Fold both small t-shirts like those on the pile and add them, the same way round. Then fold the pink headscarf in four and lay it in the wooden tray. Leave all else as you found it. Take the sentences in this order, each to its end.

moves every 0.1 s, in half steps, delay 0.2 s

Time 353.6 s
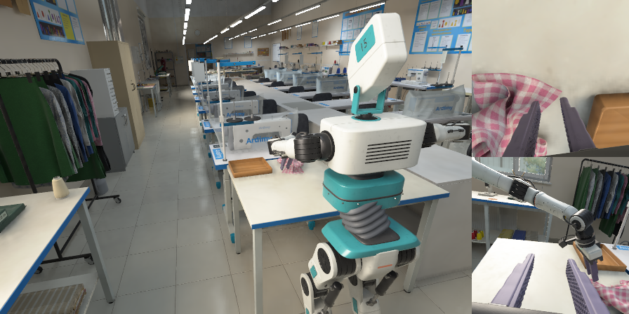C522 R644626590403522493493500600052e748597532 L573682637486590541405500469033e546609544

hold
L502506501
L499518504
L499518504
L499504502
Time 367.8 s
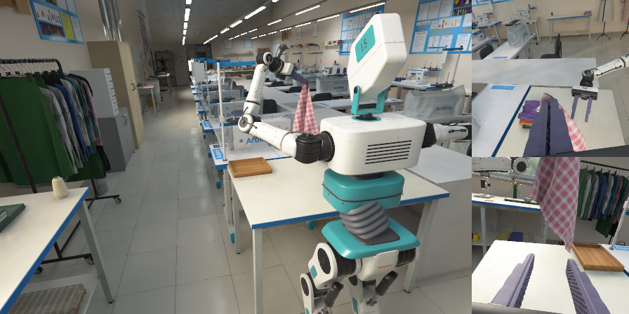C522 R644625588402521496496500600052e750596529 L586539586579544543548500412002e513577531

R502494494499504502500 L496512507500484500500
R502496494499504502500 L496512507500484500500
R502496494 L495512504500484500500
R502494494502504501500 L495510504500484500500e497506498
R502494494502504501500 L497512505500484500500e498504499
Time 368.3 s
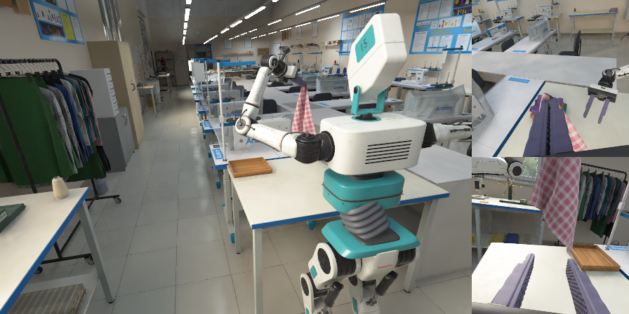C522 R645623587402520499499500600052e752594526 L585542587571544554560500420002e509578528

R501496491499504502500 L497512505500482500500
R501496491499504502500 L494512506500482500500
R502494494501504503500 L495510504500484500500
R502494494501504503500 L495512504498484499500
R502496494500504500500 L495512504498484499500
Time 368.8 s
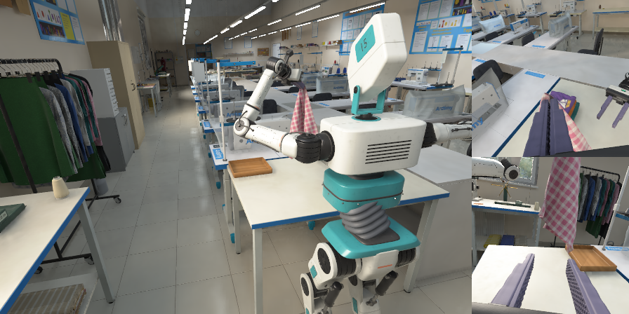C522 R645622585402519504504500600052e753592522 L584545589560544566574500433002e507579526

R501496491500504500500 L495512504499484502500
R502494494499504502500 L495512504499482502500
R503494495499504502500 L495512504500482500500
R503494492501504503500 L495512504500484500500
R501496491502504501500 L493510503500484500500
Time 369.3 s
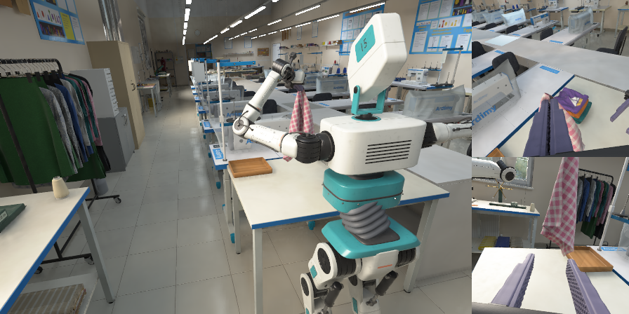C522 R646620583402517508508500600052e755590519 L582549590549545575584500445002e507578525

R500496493500504500500 L493510503500482500500
R502494494499504502500 L495512504499482502500
R502494494501504503500 L495512504500484500500
R502496494 L495510504500486500500
R501498496500502500500 L496506502500490500500
